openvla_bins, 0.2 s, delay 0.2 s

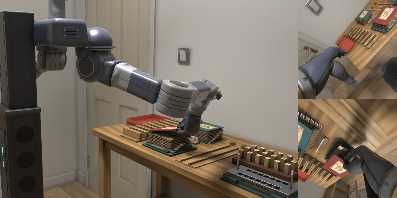R 127 120 1339, -58 23 78, 25 96 -9, 0, tips 17 40 124, 26 54 126, 7 53 125, -10 33 66, -20 40 55. L -269 -103 1592, -12 99 10, -92 -7 -39, 96, tips 15 12 123, 21 -106 124, 4 -106 125, -13 -107 122, -28 -104 102. Base. Camera 443, 2 -98 -18

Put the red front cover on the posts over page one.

128 128 128 116 130 118 19 128 125 128 128 131 128 129 131 128 128 128 128 128 128 128 128 128 128 128 128 128 255 128 128 128 128 128 128 128 128 128 128 128 128 128 128 128 128 128 128
